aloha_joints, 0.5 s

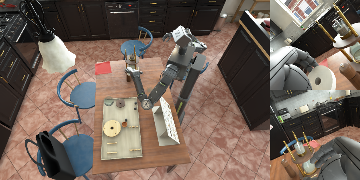R joints -49 43 67 130 120 -67 21, 301 -342 394, 8 86 -50, 100 -9 0, 27, tips 13 20 105, 18 59 106, 3 59 106, -11 60 102, -23 61 92. L joints 14 50 -18 130 50 -58 10, 473 168 292, 27 -20 -94, -76 55 -33, 49, tips 12 -6 105, 20 -69 105, 5 -67 105, -9 -35 47, -18 -35 42. Torso joints 812. Base. Camera -82 1112 1516, 27 -52 -81, -89 -46 0
[0.247, 0.877, -0.306, 2.271, 0.881, -1.011, 0.167, 0.61, 0.012, -0.006, 0.105, 0.020, -0.069, 0.105, 0.005, -0.067, 0.105, -0.009, -0.035, 0.047, -0.018, -0.035, 0.042, -0.852, 0.746, 1.161, 2.264, 2.089, -1.167, 0.375, 0.34, 0.013, 0.020, 0.105, 0.018, 0.059, 0.106, 0.003, 0.059, 0.106, -0.011, 0.060, 0.102, -0.023, 0.061, 0.092, 0.812, 0.000, 0.000, 0.000]

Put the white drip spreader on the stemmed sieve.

[0.872, 0.555, -0.747, 1.993, 0.900, -1.282, 0.250, 0.43, 0.014, -0.025, 0.103, 0.019, -0.060, 0.104, 0.006, -0.058, 0.103, -0.009, -0.036, 0.046, -0.018, -0.035, 0.042, -0.852, 0.742, 1.159, 2.263, 2.089, -1.168, 0.370, 0.34, 0.013, 0.020, 0.105, 0.018, 0.059, 0.106, 0.003, 0.059, 0.106, -0.011, 0.059, 0.102, -0.023, 0.061, 0.092, 0.813, 0.000, 0.000, 0.000]
